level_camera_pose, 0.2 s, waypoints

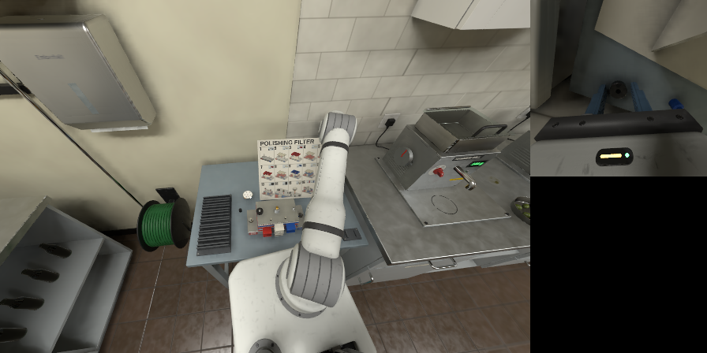R 311 753 757, 0 100 0, -82 0 -57, 41. Base. Camera 1620, 0 77 64, 100 0 0
R578688439500600500418500443041 B500500500

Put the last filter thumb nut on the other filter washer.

R578687439499600499418499443001
